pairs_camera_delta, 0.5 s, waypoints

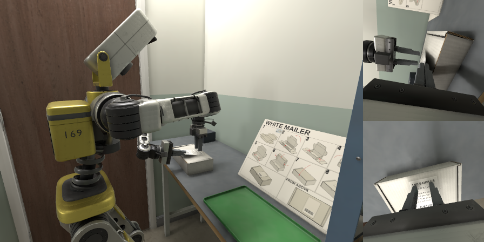R 92 146 969, 1 98 22, 37 20 -91, 30. L 9 166 922, 91 10 40, -17 97 14, 0. Base. Camera 455, -1 -97 -23

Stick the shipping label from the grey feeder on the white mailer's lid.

R: position x=+0 y=+23 z=+6 rotation rx=+0.2 ry=+0.2 rz=-0.1 | L: position x=+0 y=+1 z=+1 rotation rx=+0.2 ry=-0.1 rz=-0.1 grip=+8 | base forward=+0 left=+0 turn_left=+0.0
